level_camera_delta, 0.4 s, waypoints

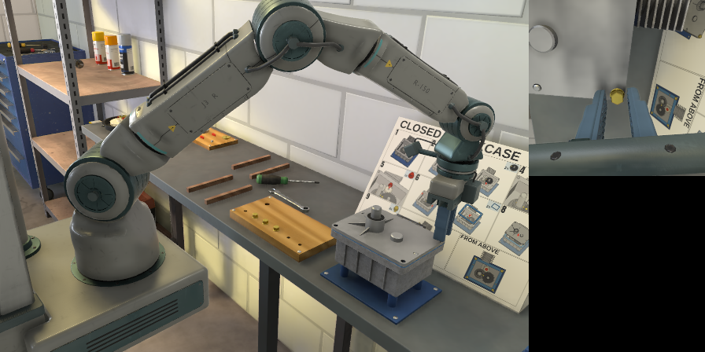R 350 440 752, 0 100 0, 64 0 77, 21. Base. Camera 582, 1 40 92, 100 -2 0

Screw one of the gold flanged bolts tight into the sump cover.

R500500500500500500487 B500500500
